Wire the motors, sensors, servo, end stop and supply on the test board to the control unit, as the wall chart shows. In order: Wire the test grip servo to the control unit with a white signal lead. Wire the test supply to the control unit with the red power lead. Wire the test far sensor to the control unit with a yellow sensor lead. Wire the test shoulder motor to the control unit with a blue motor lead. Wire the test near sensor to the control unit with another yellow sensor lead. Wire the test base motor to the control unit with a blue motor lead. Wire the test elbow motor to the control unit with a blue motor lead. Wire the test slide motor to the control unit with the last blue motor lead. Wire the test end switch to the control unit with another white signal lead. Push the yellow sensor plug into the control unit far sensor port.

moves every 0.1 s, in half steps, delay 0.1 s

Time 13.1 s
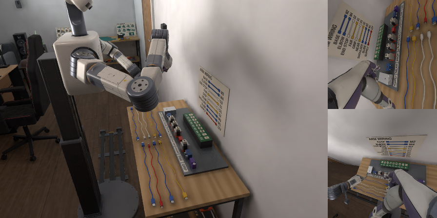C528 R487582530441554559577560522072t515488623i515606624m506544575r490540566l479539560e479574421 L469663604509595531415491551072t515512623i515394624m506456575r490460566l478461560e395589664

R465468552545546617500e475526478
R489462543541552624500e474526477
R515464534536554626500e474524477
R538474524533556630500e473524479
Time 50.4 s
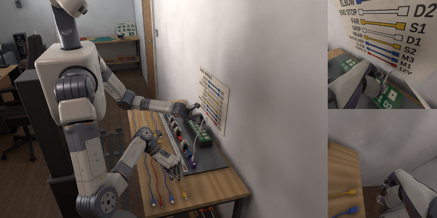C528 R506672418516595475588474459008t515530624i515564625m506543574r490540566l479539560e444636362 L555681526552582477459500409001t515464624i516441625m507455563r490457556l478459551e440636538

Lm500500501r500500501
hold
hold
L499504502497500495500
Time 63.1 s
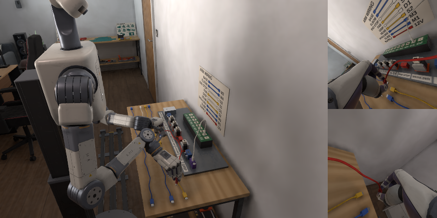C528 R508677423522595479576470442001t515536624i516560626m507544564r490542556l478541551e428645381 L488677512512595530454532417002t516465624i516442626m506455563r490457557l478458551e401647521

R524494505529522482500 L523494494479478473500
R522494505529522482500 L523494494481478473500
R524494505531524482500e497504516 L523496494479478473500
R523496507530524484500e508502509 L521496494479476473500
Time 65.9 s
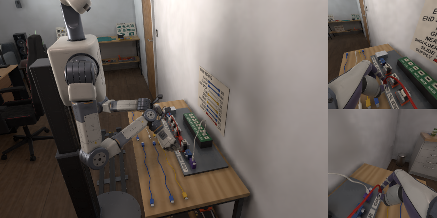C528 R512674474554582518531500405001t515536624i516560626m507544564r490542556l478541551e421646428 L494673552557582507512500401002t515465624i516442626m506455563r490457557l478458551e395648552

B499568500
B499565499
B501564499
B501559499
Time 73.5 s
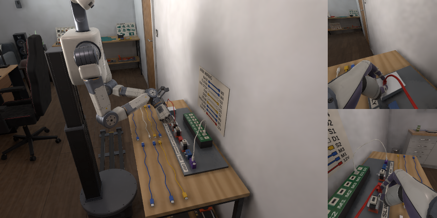C528 R509678540557582508514500401001t515536624i516560626m507544564r490542556l478541551e417647507 L498691616558582505512498401007t514468623i516437625m506455564r491458558l478459552e396647617

Lm500501507r500503504l500501503
L494498500r500502504l500500503
L484494499m500500505l500500502
L480490498r499499503l501501503e484502510
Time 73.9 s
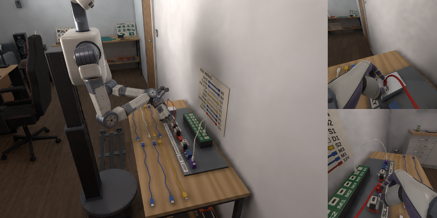C528 R509678540557582508514500401001t515536624i516560626m507544564r490542556l478541551e417647507 L497690616558582505512498401009t515470624i515436626m506457572r491461563l478460557e395647617

L484490499m500500502
L487484500
L484474499r500500501e493500523
L475466499501502503500e491500535
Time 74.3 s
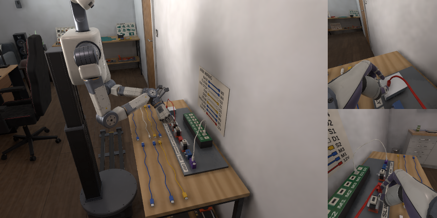C528 R509678540557582508514500401001t515536624i516560626m507544564r490542556l478541551e417647507 L493687616558582505512498401009t515470624i515436626m507457574r490460565l479461559e393647619

L468460503503506505500e484500533
R498492508 L464464508506508508500e477500526
R494478519 L465470512509512511500
R488458538500498500500 L471482514510514514500
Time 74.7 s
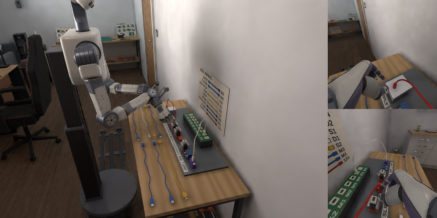C528 R509677541557582508514500401001t515536624i516560626m507544564r490542556l478541551e417647507 L487680617555584505508501400009t515470624i515436626m507457574r490460566l479461559e390647625

R482438559500496500500 L476488516510514516500
R475422574500494500500e519496541 L478492516510514514500
R473416580500494500500e534492540 L478492516510514514500
R475414580500494500500t501509497i502489496e558486530 L478494516510514514500
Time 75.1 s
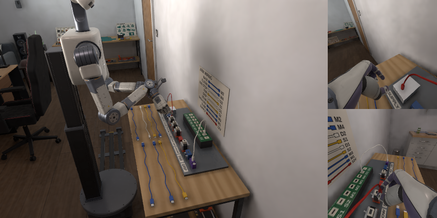C528 R505665553556582510517500401001t515536624i516560626m507544564r490542556l478541551e418647513 L482678620547588506498508400009t515470624i515436626m507457574r490460566l479461559e387647630

R479416581500492500500t501511497i502487496m500501499r499501500e567480535 L478494516510512514500
R497422579500486500500t501513496i502486495e561478540 L478494516510514514500e481498513
R523430574500476500500t502515495i503485495e567474535 L479494514510514514500
R551448560500468500500t501513495i502487495e579470508 L479494514510514514500
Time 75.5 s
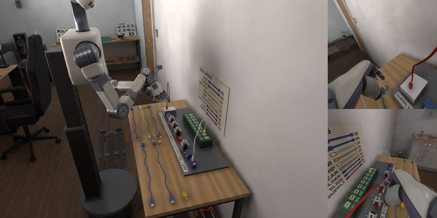C528 R502648569556582514525500403001t515536624i516559626m507545563r490543556l478541551e429643521 L477677623539592509487515402009t515470624i515436626m507457574r490460566l479461559e384646635

R575472540500462500500t501508498i501492498r500500499l500501500e576472484 L479494514510514514500
R589490523499458502500i501491497e561476471 L479494514510514516500
R593498518500458500500t502511497i502489496e549480471 L479494514510514516500
R590498520502458501500t502513496i502487496e544480472 L479494514510514514500
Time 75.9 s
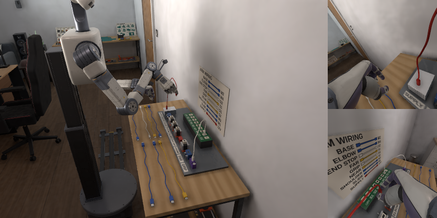C528 R517643577550582527549499413001t515536625i516559626m507545563r490543556l478542551e443638520 L472675626530595512476519405009t515470624i515436626m507457574r490460566l479461559e381645639

R585500524502458501500t502515495i502486495e544478474 L478496516510512514500
R582504525502458501500t502517494i503485494e543476476 L478496516510512514500
R582514527501458498500t502518493i503483493e538476478 L478494516510514514500
R572536524501462498500e529482482 L479494514510514514500
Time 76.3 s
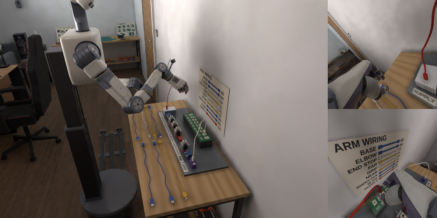C528 R533643583540583540571500430001t515536624i516558625m507545563r490543556l478542551e453633516 L468674629523596516466523409009t515470624i515436626m507457574r490460566l479461559e379644644

R551562518503472499500e512492483 L478494516510514514500
R531582509502482501500t502517494e498502487 L477494514510514514500
R511588504e486510491 L477494514510514514500
R503586499 L479496514509514513500
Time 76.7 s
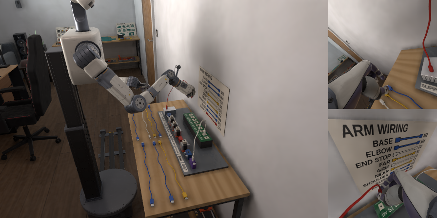C528 R542655587532582547582500443000t515537624i516558625m507545563r490543556l478542551e456631513 L463673632515597521455526415009t515470624i515436626m507457574r490460566l479461559e377642649

R499582496 L478496516508514515500
R497576497t502515495i503486495 L481494515509512513500
R497572497t501510497i501491497 L481494513509512511500
R496562499t501508498i501493498 L484496510507510511500
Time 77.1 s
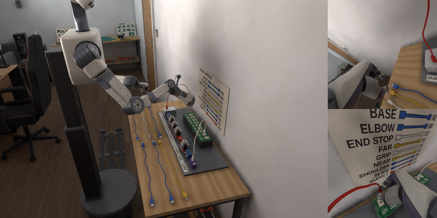C528 R542671586532582547582500443001t515536624i516558625m507545563r490543556l478542551e453633514 L459672635509596526445526421009t515470624i515436626m507457574r490460566l479461559e376639655

R497552497 L487498509506508508500
R496540499r500500501 L492498506505506506500
R499526497i501492497m500499501l501499501e501500498 L494500505503504505500
R500514500 L497500501
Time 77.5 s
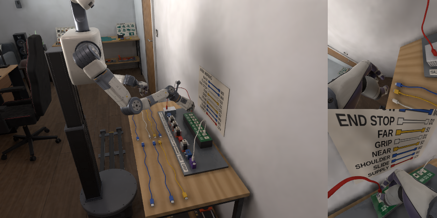C528 R541681586532582547582500443001t515536625i516559626m507545563r490543556l478542551e450635515 L456672637505595529439526425009t515470624i515436626m507457574r490460566l479461559e374638658

L499500502502500501500
L500498500
hold
hold
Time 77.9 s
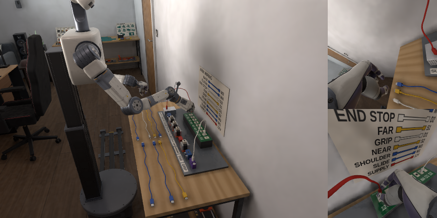C528 R541682586532582547582500443001t515536625i516559625m507544564r490543557l478541552e451635515 L456672637504595530439526426009t515470624i515436626m507457574r490460566l479461559e374638658

R499504497503500499500
R497510497
R497512497502500501500
R498510499
R500510500
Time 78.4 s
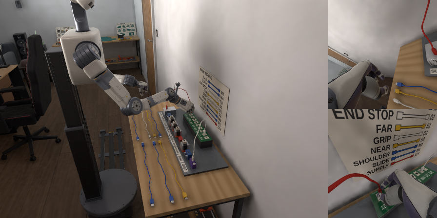C528 R541683586532582548582500443001t515536625i516559625m507544564r490543557l478541552e450635514 L456672637504595530439526426009t515470624i515436626m507457574r490460566l479461559e374638658

R500510500
R500508500
R500506500
hold
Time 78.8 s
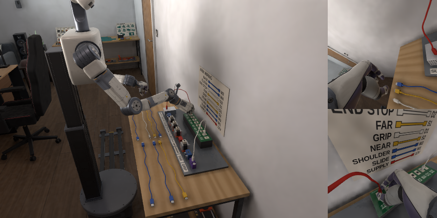C528 R541685586532582548582501443001t515536625i516559625m507544564r490543557l478541552e450635515 L456672637504595530439526426009t515470624i515436626m507457574r490460566l479461559e374638658

R501506498
hold
R500504500
Rt500511496i501491497
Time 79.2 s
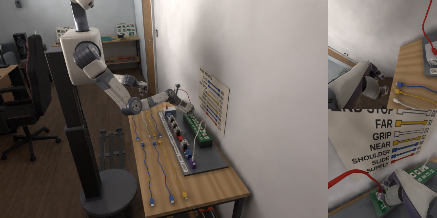C528 R541686586532581548582501443001t516536625i516559625m507544564r490543557l478541552e450635515 L456672637504595530439526426009t515470624i515436626m507457574r490460566l479461559e374638658

Rt500513496i502489497m500501499r500500499l500500499
Rt500514495i502487496
R500504500t502521492i504479492
R500508500t503529486i506471486
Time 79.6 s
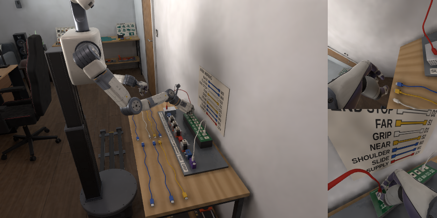C528 R541686586532582548582501443000t516537624i516559626m507545563r490543556l478541551e450635515 L456672637504595530439526426009t515470624i515436626m507457574r490460566l479461559e374638658

R500514500t503530485i505470485
R498518499
R498520499t503529486
R498522499l500501500
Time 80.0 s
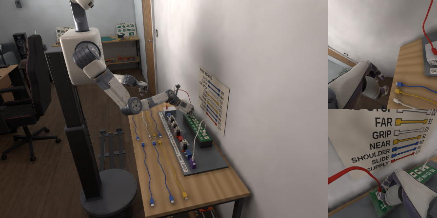C528 R541687586533581548582500443000t516538624i516559625m507545563r490543556l478541551e450635515 L455671637505595530439526426009t515470624i515436626m507457574r490460566l479461559e374638658

R498522499
R497522501
hold
R498520499499500502500
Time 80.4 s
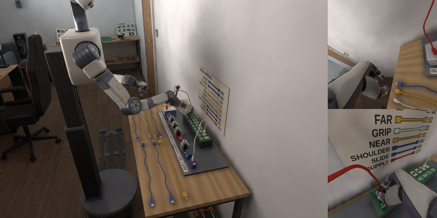C528 R541688586533581548583500443000t516538624i516558625m507545563r490543556l478542551e450635516 L455671637505595530439527426009t515470624i515436626m507457574r490460566l479461559e374638658

hold
hold
R500506500
R500496500
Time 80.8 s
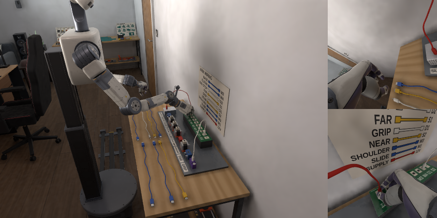C528 R541688586533581549583500444000t516538624i516558625m507545563r490543556l478542551e449635516 L455671637505595530439527426009t515470624i515436626m507457574r490460566l479461559e374638658

R502496501
hold
R500496500t501527488i505473487
Rt500520492i504480491r500501499
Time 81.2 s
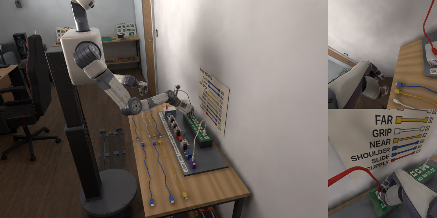C528 R541688586532581548583501443000t515538624i516558625m507545563r490543556l478542551e449636516 L456672637504595530439526426009t515470624i515436626m507457574r490460566l479461559e374638658

Rt500515495i503484494m500500499
Rt501518493i502481492
Rt502522491i501479491
Rt504525489i503476489
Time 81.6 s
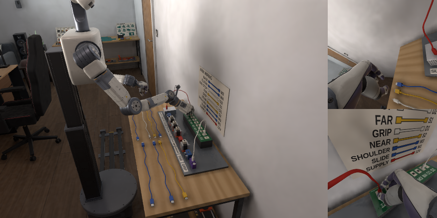C528 R541688586532581548582501443000t514537624i517558625m507545562r490544555l478542551e449636516 L456672637504595530439526426009t515470624i515436626m507457574r490460566l479461559e374638658

Rt502513496i502488496 Lt500502500i500499500
Rt501500500i501500500
Rt500497500i501502500
R500500500t501496500i501504500
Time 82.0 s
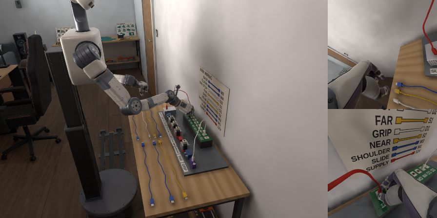C528 R541687586532581548582501443001t514536624i516559626m507545562r490544555l478542551e449635516 L456672637504595530439526426011t515472624i515435626m507457574r490460566l479461559e374638658

Rt501494500i500505500m500499503r500499502l500499501
Ri499504500m500499506r500497504l501497503
Rt501497500i499501500r500499504l501497504
Ri499500500m500500506r500499507l501499505
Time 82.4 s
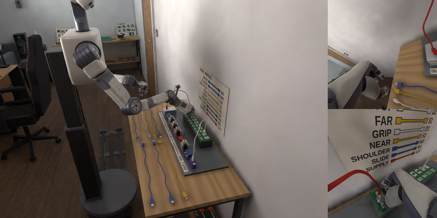C528 R541687586532581548582501443009t514530624i517564626m507544565r490542557l478541552e449635516 L456672637504595530439526426012t515472624i516435626m507457574r490460566l479461559e374638658

R495498494m499501504r500499505
R490494486m499501503r500499505l501500502 L500502500
R485484481m500500502r500500502l500500502 L500504500501502503500
R483472482m500500502r500500502l500500502 L500506500503504505500
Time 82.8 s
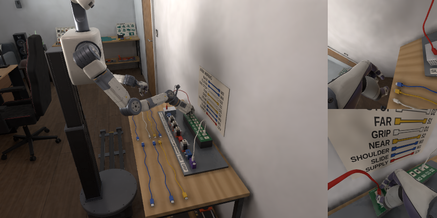C528 R540687585532581548583501444010t515529624i516564626m506545571r490540564l479539557e449636514 L456672637504595530439526426012t515472624i516435626m507457574r490460566l479461559e374638658

R472452481498500499500e491506462 L499508502505506506500
R455432478m500500502l501500501e484508449 L501510503506508506500
R437416472 L501514504508510509500
R426414469m500499501 L499514502508510509500
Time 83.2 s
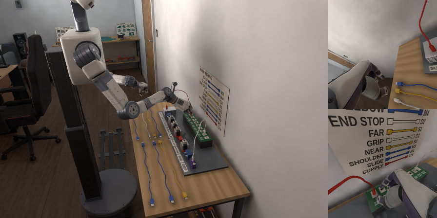C528 R535678581533582547582500443010t515529624i516564626m506545573r490540566l478539559e446638506 L456673638502595533435526429012t515472624i515435626m507457574r490460566l479461559e375637658

R422416467m500499501 L499516502508510509500
R420418469e472508456 L499516502508510509500
R417420470497498501500e477504459 L501516503507510511500
R419422471e480502464 L501516503507510511500
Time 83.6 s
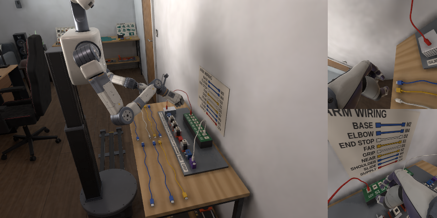C528 R519661574533582547582500443010t515529624i516564626m506544574r490540566l479539559e439640496 L456676638499593538428526435012t515472624i516435626m507457574r490460566l479461559e376637659

R418428466491496501500e482500469 L501516503507512511500
R416438459482492503500e491496470 L501516504508512509500
R425458458473488506500 L499514502508510509500
R439482460466484508500 L499516502509510511500
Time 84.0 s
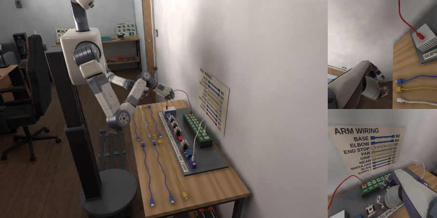C528 R503647567531585543584497446010t515529624i516564626m506544574r490540566l479539559e436640490 L456679639495590543422523442012t515472624i516435626m507457574r490460566l479461559e377636661

R456500465464482508500 L501516503509510511500
R466514468462482509500 L501516503507512511500
R473520471464482508500 L501516503508510509500
R477528474464482508500 L501516504508510509500
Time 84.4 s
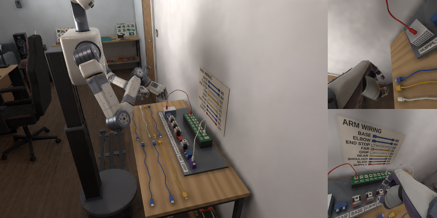C528 R493646559523594525590490457010t515529624i516564626m506544574r490540566l479539559e437638485 L456682640492587548416521449012t515472624i516435626m507457574r490460566l479461559e378636661

R480534477464482508500e516486482 L501516503508510509500
R486540479462482507500 L499516502507512511500
R488544479463482505500 L499516502507512511500
R488546479465482506500 L501516504507510511500
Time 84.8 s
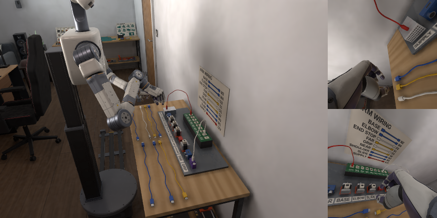C528 R488652553517599503595485472010t515529624i516564626m506544574r490540566l479539559e440636481 L456685640490584554412518456012t515472624i516435626m507457574r490460566l479461559e379636662

R487546481465482506500 L499516504508510509500e511498505
R487546481465482506500 L499516502508510509500e511498505
R487546481463482505500 L499516502508512509500
R488546479463482505500 L501518503507512511500
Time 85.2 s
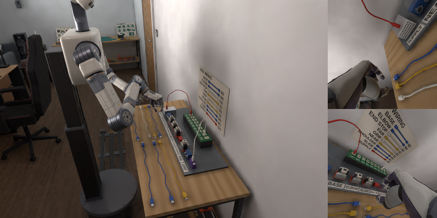C528 R486661548514597481598483488010t515529624i516564626m506544574r490540566l479539559e442635480 L455688641489580559408514464012t515472624i516435626m507457574r490460566l479461559e381635663

R488546479465482506500 L501516503507510511500
R488546479465482506500 L499516502507510511500
R486548479465482506500e510496501 L499516502508510509500
R486548479465482506500e510496503 L499514502508510509500
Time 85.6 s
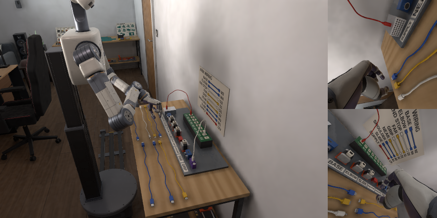C528 R483670543515590459599486504010t515529624i516564626m506544574r490540566l479539559e442634479 L455692642488576564405509471012t515472624i516435626m507457574r490460566l479461559e382635663

R485550481464482508500e506498506 L501512503506508506500
R486554483462482507500 L500510500505506506500
R486564490467484504500 L499510502503506505500
R487578502478488504500 L499508502503504505500
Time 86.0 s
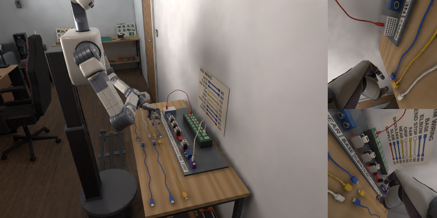C528 R481680539517577439598493519010t515529624i516564626m506544574r490540566l479539559e444634481 L456694642488572568403505477012t515472624i516435626m507457574r490460566l479461559e383635663

R488574511487494502500 L499504502503504503500
R494556513 L500502500
R496532507
R499514504
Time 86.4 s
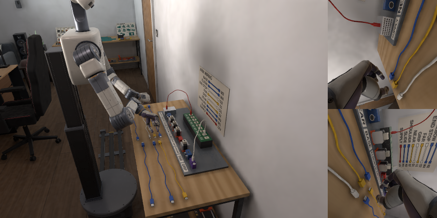C528 R479693539520570431597497525010t515529624i516564626m506544574r490540566l479539559e441637486 L455695643488571570402503480012t515472624i516435626m507457574r490460566l479461559e384635663

hold
hold
hold
hold
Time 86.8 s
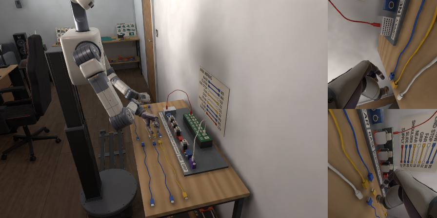C528 R479695540520570432597497525010t515529624i516564626m506544574r490540566l479539559e441638487 L455695643488571570402503480012t515472624i516435626m507457574r490460566l479461559e384635663

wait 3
B500503500
B500512500
L499502502 B500521500
R500498508 B500520500
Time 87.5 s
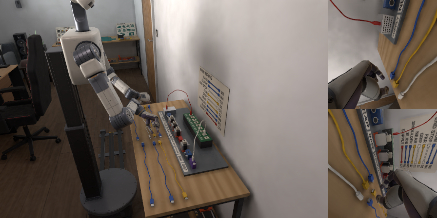C528 R478695542520571432597497525010t515529624i516564626m506544574r490540566l479539559e440638489 L455695645488571570402503480012t515472624i516435626m507457574r490460566l479461559e383635665

hold
hold
hold
hold
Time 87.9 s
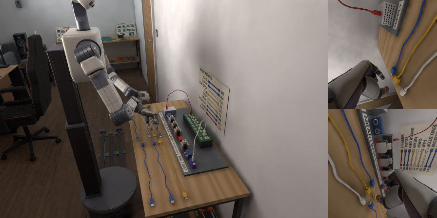C528 R477695548520570431597497525010t515529624i516564626m506544574r490540566l479539559e439638494 L454695651488571569402503480012t515472624i516435626m507457574r490460566l479461559e382635670

hold
hold
hold
hold
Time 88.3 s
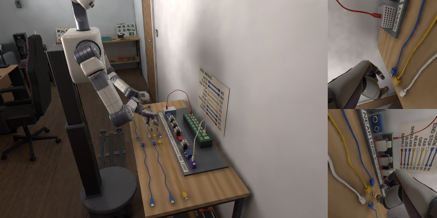C528 R477695547520570432597497525010t515529624i516564626m506544574r490540566l479539559e439638494 L454695650488571569402503480012t515472624i516435626m507457574r490460566l479461559e382635669

hold
R500516500500502500500t500499500i499501500 L500512492
R498530506500506500500 L501528490500502500500
R498536508 L500536492
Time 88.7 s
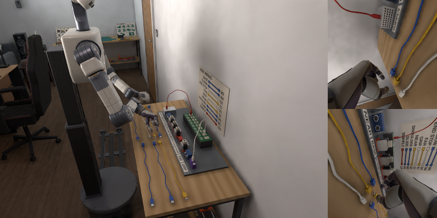C528 R477697547519570432597497524010t515529624i515565626m506544574r490540566l479539559e439638494 L454697649488571570402503480012t515472624i516435626m507457574r490460566l479461559e382635669

R500536506502504501500 L500536492500502500500
R500534500502504501500 L500534494
R500532500 L499532496
R500524500 L500524500
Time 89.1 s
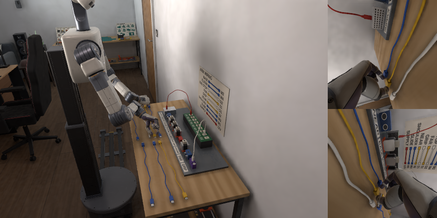C528 R477704548517571431598497521011t515528624i515565626m506544574r490540566l479539559e437640498 L454704648489571570402503481012t515472624i516435626m507457574r490460566l479461559e383637666

R499516502 L499516502500502500500
R500508500 L499508502
hold
Li500499500
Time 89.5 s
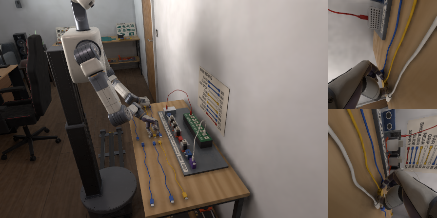C528 R477706548517571431598497521011t513529624i515565626m506544574r490540566l479539559e436640499 L454706647490571570402504482011t515472624i515435625m507457574r490460566l479461559e383638664

hold
Rt503499501 Lt501500500
R501500498i500501500 L501500504
R501498498t503499500 L500496506
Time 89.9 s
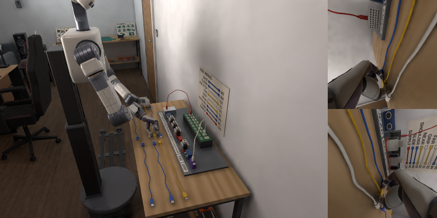C528 R477706548517571431598497520011t513529624i515565626m506544574r490540566l479539559e436640499 L454706647490571570402503482011t514472624i515435625m507457574r490460566l479461559e383638664

Rt503499500 L500496506t502500500
R500502500t503499500 L499502504
R500504500t503499500 L500504500
L500504500t499500500
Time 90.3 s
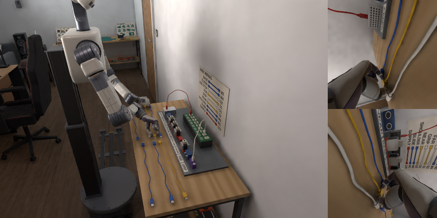C528 R477706548517571431598497521011t514528624i515565626m506544575r490540566l479539559e436640499 L454706648489571570402503482011t515472624i515435625m507457574r490460566l479461559e382637665

R500504500 Lt500501500
hold
Rt504499501 Lt501501501
hold
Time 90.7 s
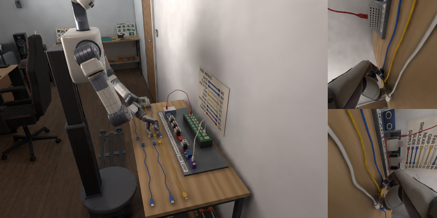C528 R477706548517571431598497521011t514528624i515565626m506544575r490540566l479539559e436640499 L454706648489571570402503482011t514472624i515435625m507457574r490460566l479461559e382638665

Rt503504501i500495500 Lt501496501i500505500
Rt502505500 Lt501495500
Rt502506500i501494500 Lt501494500i500505500
Rt502507500i501494500 Lt502493500i501505500
